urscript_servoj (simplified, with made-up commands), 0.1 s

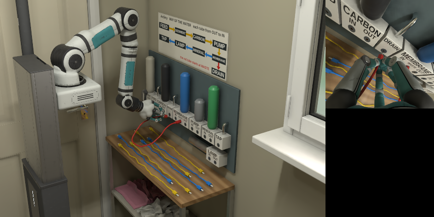R joints -12 62 127 10 -69 110, 573 66 1008, 86 1 -51, -15 -95 -27, 3, tips 0 -7 144, 6 1 142, 1 9 144, -9 9 147, -10 -8 146. Torso joints 945. Base. Camera -578 -1834 1956, 48 79 -38, 85 -52 -1
servoj([-0.2066, 1.0878, 2.2217, 0.1794, -1.2049, 1.9251])
rq_move(250)
set_thumb([0.000, -0.007, 0.144])
set_index([0.006, 0.001, 0.142])
set_middle([0.001, 0.009, 0.144])
set_ring([-0.009, 0.009, 0.147])
set_little([-0.010, -0.008, 0.146])
set_torso([0.945])
set_base([0.000, 0.000, 0.0000])

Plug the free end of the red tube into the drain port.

servoj([-0.2019, 1.0964, 2.2106, 0.1749, -1.2024, 1.9238])
rq_move(225)
set_thumb([0.000, 0.011, 0.131])
set_index([-0.018, 0.006, 0.124])
set_middle([-0.012, -0.016, 0.122])
set_ring([0.012, -0.017, 0.121])
set_little([0.019, 0.008, 0.121])
